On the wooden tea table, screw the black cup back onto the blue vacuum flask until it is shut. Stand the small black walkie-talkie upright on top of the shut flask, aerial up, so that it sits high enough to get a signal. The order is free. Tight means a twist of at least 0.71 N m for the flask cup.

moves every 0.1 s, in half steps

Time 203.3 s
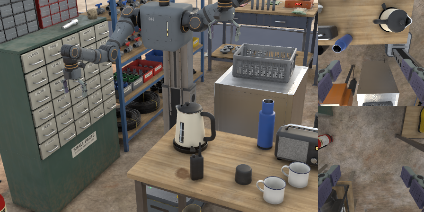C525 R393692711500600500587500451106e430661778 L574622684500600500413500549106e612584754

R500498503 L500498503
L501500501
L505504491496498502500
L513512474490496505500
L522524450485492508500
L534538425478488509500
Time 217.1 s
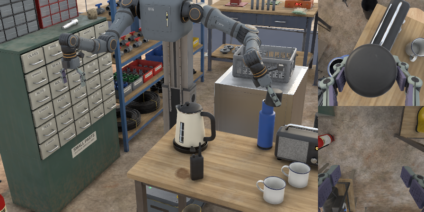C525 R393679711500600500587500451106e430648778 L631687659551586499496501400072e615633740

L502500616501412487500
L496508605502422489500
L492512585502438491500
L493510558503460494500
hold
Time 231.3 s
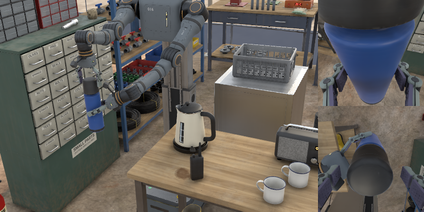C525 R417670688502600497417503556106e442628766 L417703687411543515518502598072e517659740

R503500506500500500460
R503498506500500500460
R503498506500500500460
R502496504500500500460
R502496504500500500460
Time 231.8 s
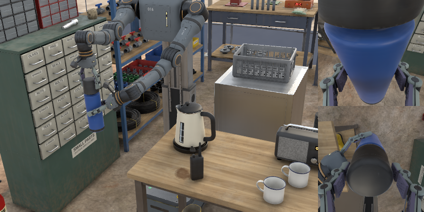C525 R417670688502600498417503556072e442628766 L417704687411543515518502598072e517659740

R502496504500500500460
R503498506500500500490
R503498506500500500490
R503498506500508500490
R503498506500546500500
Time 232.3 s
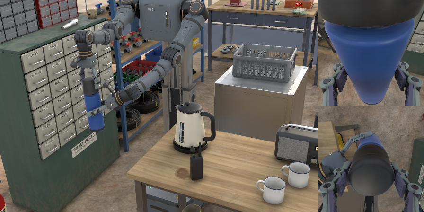C525 R417670688503600498418503557071e441628766 L417703687411543515518502598072e517659740

R503500506501590499500
R503500506503626497500
R502500504503644497500
R502498504503650497500
R502498504503652497500
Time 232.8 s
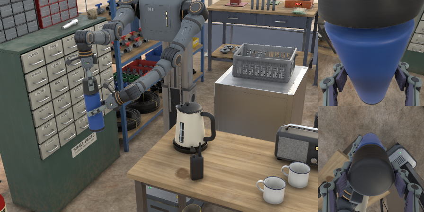C525 R417670688503600497487503599071e441628766 L416704687411543515518503598072e517659740

R502500504503652497500
R502500504504652498500
R500500506504654498500
R500498506504654498500
R502500507503654497500
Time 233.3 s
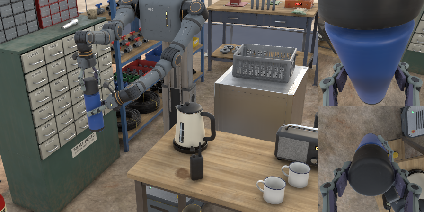C525 R417671688503600497578499563071e441628766 L416703687411543515518503598072e517659740

R502500507503652497500
R502500507506652497500
R503500506506652497500
R503500506506654497500
R503500506506654497500
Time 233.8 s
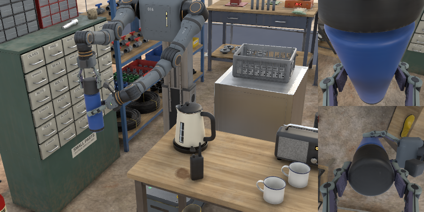C525 R417671688503600497594496467071e441628766 L416704687411543515518503598072e517659740

R502500507506654497500
R502500507506652497500
R503500508506652497500
R503500508506652497500
R503500508506654497500
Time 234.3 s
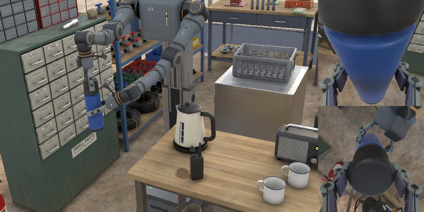C525 R417671688503600497522496402071e441628766 L417704687411543515518502598072e517659740

R505500507506654497500
R505500507506652497500
R505500507506652497500
R503500508506652497500
R502500507504650496500
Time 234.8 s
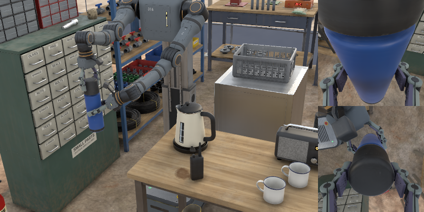C525 R417671688502600496436499423071e442629766 L417703687411543516518501598072e517658740

R502500507504632496500
R502500507504612496500
R503498506504594496500
R502498504503586497500
R502500504501566499500
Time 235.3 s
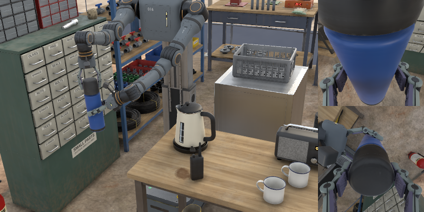C525 R417671688503600497401503490071e442629766 L417703687412543519521501598072e517657738

R502500504
hold
hold
hold
hold
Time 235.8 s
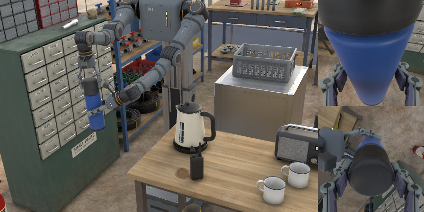C525 R417671688503600497400503500071e442629766 L417703687412543519522501598072e517656738

R502500504501508501535
hold
hold
R502496504499506501500
hold
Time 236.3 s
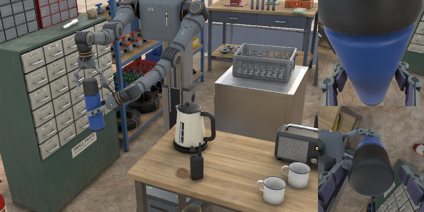C525 R417671688502600498400503503105e441628766 L417703687411543515518502598072e517659740

hold
hold
hold
R503480506
R502450507
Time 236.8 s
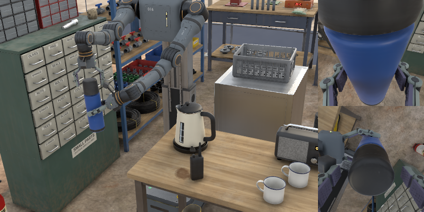C525 R417671688502600497400502504106e442628766 L417703687411543515518502598072e517659740

R498414509
R492382512
R461384521497506500500 L515490492500494500500
R417408535493514499500 L535484467503486497500
R373458546487522499500 L567476436504474496500
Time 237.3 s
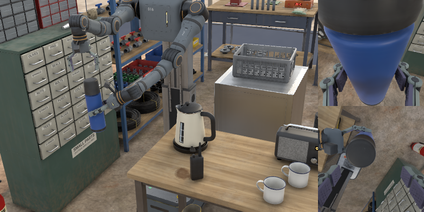C525 R410652690502600495400502508106e438620765 L419702684411544512514501599072e518660741

R348510550479528499500 L597466410507464495500
R352544546476528500500 L619458394507454495500
R374554539476524500500 L635450391505450494500
R412542531480516501500 L647442396505446494500
R451524520487510502500 L654434403503446494500
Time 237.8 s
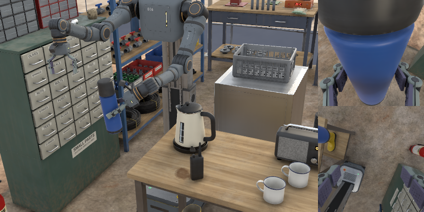C525 R384659698501598481403506523106e425630774 L442695664413548487483496599072e531669742

L659430412501444496500
L661424419501444496500
L664422431500442497500
L665418442500442497500
L668418456497440494500
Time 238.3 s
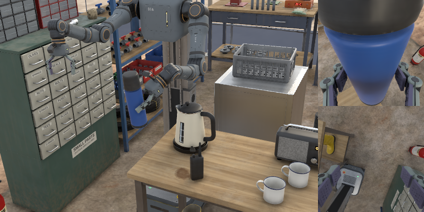C525 R383660698500598479403506524106e424632775 L473682649425551457448496585072e550675743

L670416469495440493500
L676422483494436492500
L680430494492434488500
L684444506492428485500
L687458512492424482500
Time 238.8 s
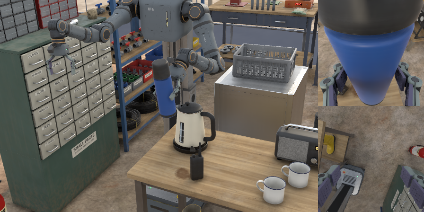C525 R383659698500598479403505524106e424632775 L507669646454554429417503556072e575674745

L690474517491420483500
L693490520489418485500
L692508521487416488500
L691526523487416491500
L686544522487418496500
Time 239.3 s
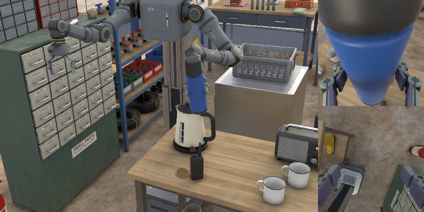C525 R383659698500598479403505524106e424632775 L543670650502551414401511505072e599665750

L681562522487422499500
L674580524487428502500
L665594527489436503500
L660602533492442503500
L655606539493446505500
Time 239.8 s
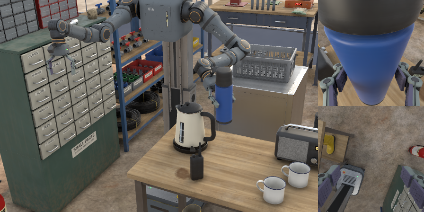C525 R383659698500598479403505524106e424632775 L575687654538546419408507461072e610658757

L652608544493450505500
L651608552493452505500
L651606557493456502500
L650604564494458500500
L647602570494462497500
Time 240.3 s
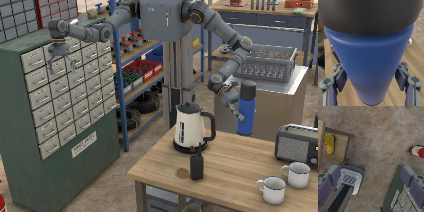C525 R383659698500598479403505524106e424632775 L603709663559544432424501435072e614656763

L645602576494464497500
L638598578494466497500
L625594577496470499500
L598584565497478497500
L563570547500486497500
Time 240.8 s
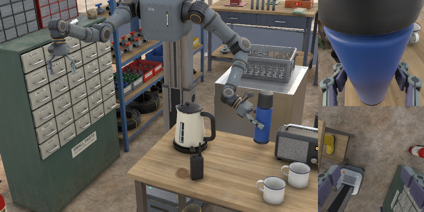C525 R384659698500598479403505524106e424632775 L627728675571541443438499422072e613660770

L532558527
L513548515501496499500
L503538508
hold
hold
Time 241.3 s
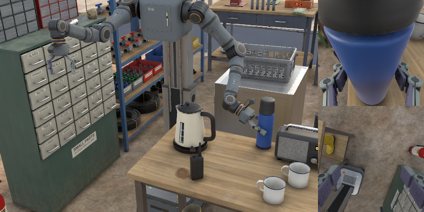C525 R383659698500598479403505524106e424632775 L629736677573540445440500420072e607666772

hold
hold
hold
hold
hold
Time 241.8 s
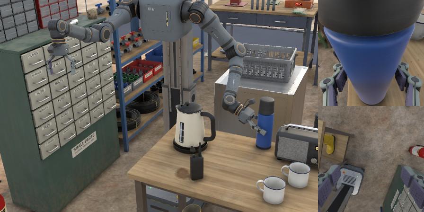C525 R383660698500598479403505524106e424632775 L629736677573540444439500420072e607667773

R500498503
hold
hold
hold
L503504503501500501534
hold
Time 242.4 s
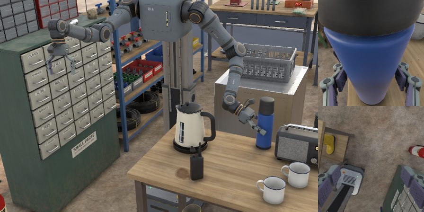C525 R383660698500598479403505524106e424631775 L629736677573540444439500420072e607667773

R501498501
R501498501 L503502503
hold
hold
hold
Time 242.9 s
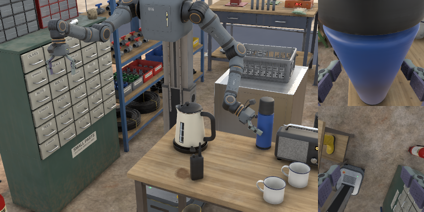C525 R383660698500598479403505524106e424631775 L629737677573541445439500420106e607667773

hold
L491492510
L473486524
L452476537
L440470548
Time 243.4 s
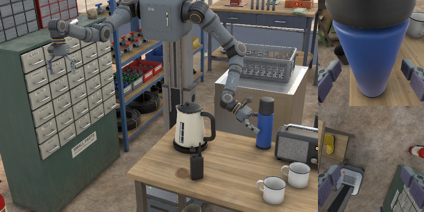C525 R383660698500598479403505524106e424631775 L625735681572541445439500421106e608666774

L433466552
L430466555
L424454536501502499494
L415432504501506499500
L409410463506512497490
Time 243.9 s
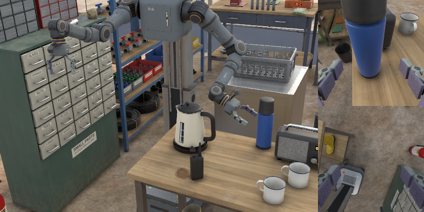C525 R383659698500598479403505524106e424631775 L612728688572541444438501421101e609666780

L405394429510518498500
L404388406515524498496
L405386394520528499500
L403396387526536502496
L397410381533542506500
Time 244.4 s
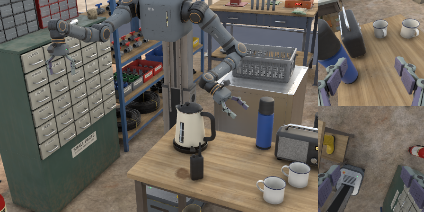C525 R383659698500598479403505524106e424631775 L592706668562548438426510434088e608665768

L387434377537552510500
L377464376539562517500
L367492378535570521500
L359512381529576524500
L352526389517578523500
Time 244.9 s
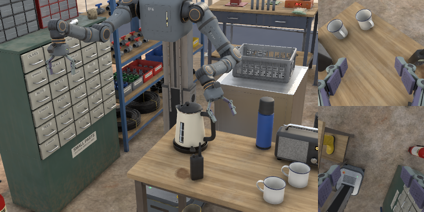C525 R383659698500598479403505524106e424631775 L571701647533568434406514468088e597668752

L350536395504580522500
L356558409495576520500
L370588429492568517500
L395606455495552512500
L424608482498534509500
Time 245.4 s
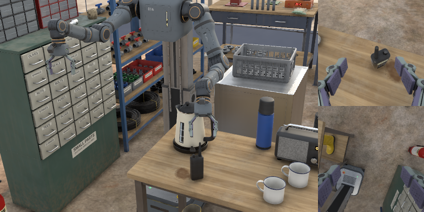C525 R383660698500598479403505524106e424631775 L543715628489570430402502518088e580673745

L455584499500520506500
L476554508
L492528509501504501500
hold
hold
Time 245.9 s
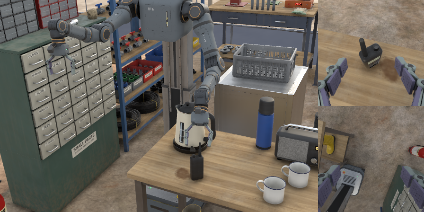C525 R383659698500598479403505524106e424631775 L538724629483570431403500524088e574674745

hold
hold
hold
hold
L503498503
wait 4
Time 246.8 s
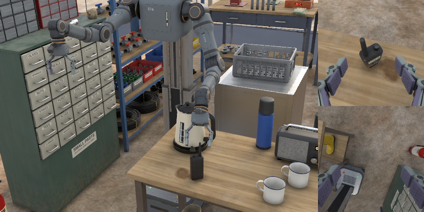C525 R383659698500598479403505524106e424631775 L539724629484571431403500524088e574674745

L498514487
L493530472
L490546458
L488554451
L487554452
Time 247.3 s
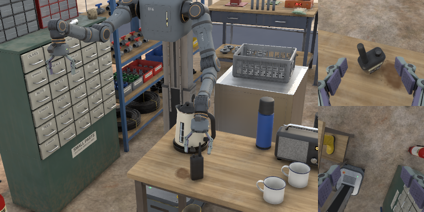C525 R383660698500598479403505524106e424631775 L537731622483571431403500524088e567672739

L490548458
L492532473
hold
hold
L499500501500498500460
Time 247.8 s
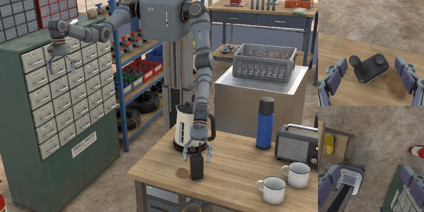C525 R383660698500598479403505524106e424632775 L536737617483570431403500524088e559666731

L500498503500498500460
L500498503500500500460
L500498503500500500500
L500498503500500500460
L502498504500500500460
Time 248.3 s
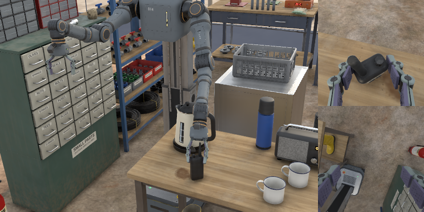C525 R383660698500598479403505524106e424631775 L536737617484571431403500523058e559666731

L502498504500500500490
L502498504500500500490
L500498503500500500490
hold
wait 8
L499476501
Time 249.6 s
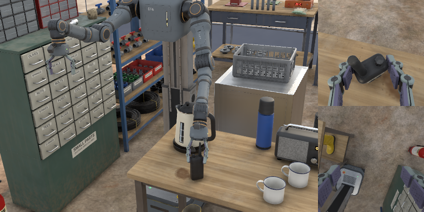C525 R383659698500598479403505524106e424631775 L536737617484571431403500523057e559666731

L501452501
L510422501500498500500
L527404503501494499500
L563392509504484498500
L600386510506474497500
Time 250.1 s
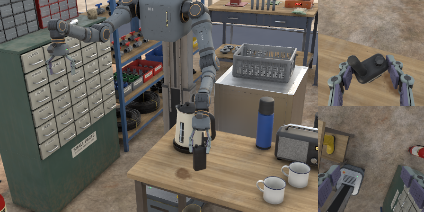C525 R383659698500598479403505524106e424631775 L539724617486572432402500520057e566669734

L629386513507462495500
L645388516507454495500
L651388522508446497500
L653390529507440498500
L652390536507430501500
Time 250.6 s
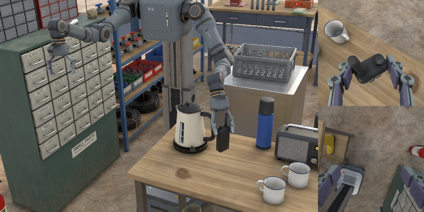C525 R383659698500598479403505524106e424631775 L568701621510576435401502487057e584664736

L652390542504424504500
L652392547505416507500
L652394550502412510500
L651396557500408511500
L649394563499406513500
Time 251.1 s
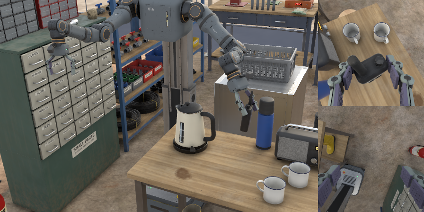C525 R383659698500598479403505524106e424631775 L597682629537579451422497437057e598652735

L645394570499406513500
L639392579501406514500
L633390586501408514500
L621392592501410514500
L601406588499420513500
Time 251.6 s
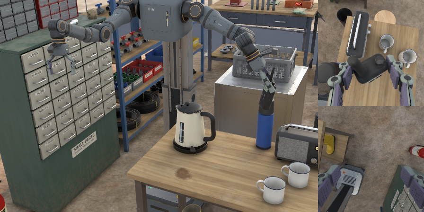C525 R383659698500598479403505524106e424631775 L622662644551583478472492404057e609636734

L575424575500436511500
L548450552499458507500
hold
hold
L502494507
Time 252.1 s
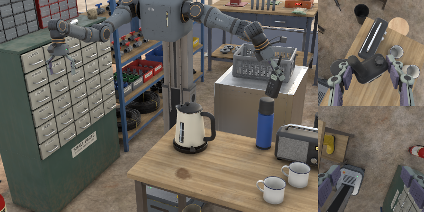C525 R383659698500598479403505524106e424631775 L630655651551585490496491400057e613627735

hold
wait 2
L499496504500500500500
L499496507
L502500510501496499500
L508502521501492496500
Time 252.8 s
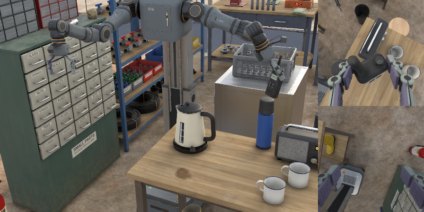C525 R383659698500598479403505524106e424631775 L630655651551585491496492400057e612627735

L516508533503484494500
L522510547502476491500
L524512563505468488500
L523512581508458486500
Re501498499 L518510581509458484500e522416517
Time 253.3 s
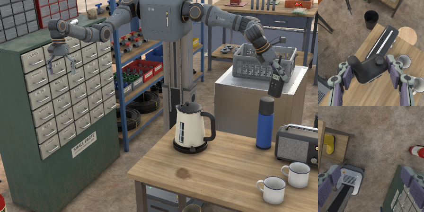C525 R383659698500598479403505524106e424631775 L634657659557582501511494401057e617621738

L509506568508464488500e514398508
L497502565508464488500e496396496
L482502567511460488500e485400486
L472504572512456487500
L466506567512460487500
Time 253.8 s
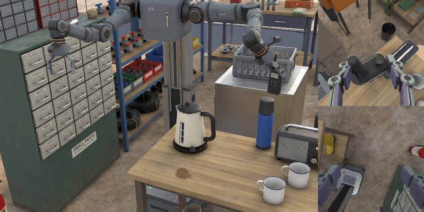C525 R383659698500598479403505524106e424631775 L634659672562575522536498407057e617603738

L467504557509466490500
L473502541508476494500
L484500526
hold
hold
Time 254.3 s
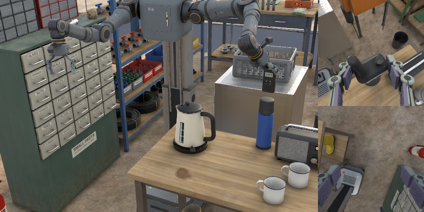C525 R383659698500598479403505524106e424631775 L630660679561571536550500414057e613597735

hold
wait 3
L499496507
hold
hold
hold
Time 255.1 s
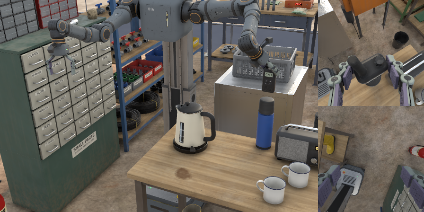C525 R383659698500598479403505524106e424631775 L630660680560571536551500414057e613597735

hold
L499514504
L499532504
L499542504
L499542504499500499500
